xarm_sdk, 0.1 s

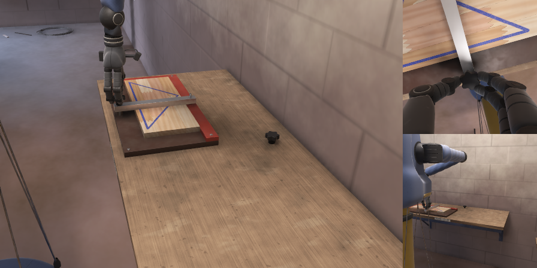R 521 59 907, -2 0 -100, -47 -88 1, 29, tips 0 -29 176, 15 24 177, -15 20 177. Base. Camera 203 -1236 1475, 39 79 -48, 90 -43 2
arm.set_servo_cartesian([521.2, 58.8, 906.9, 179.4, 0.7, -27.8])
arm.set_gripper_position(160)
arm.move_thumb(0.0, -29.1, 175.9)
arm.move_index(15.2, 24.5, 177.3)
arm.move_middle(-15.2, 19.6, 176.9)
base.move(0.0, 0.0, 0.0)

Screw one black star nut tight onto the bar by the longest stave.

arm.set_servo_cartesian([521.4, 58.9, 906.9, 179.4, 0.8, -27.7])
arm.set_gripper_position(78)
arm.move_thumb(0.0, -3.1, 165.9)
arm.move_index(15.2, 2.6, 169.4)
arm.move_middle(-15.2, 5.7, 171.9)
base.move(-0.1, 0.0, 0.0)
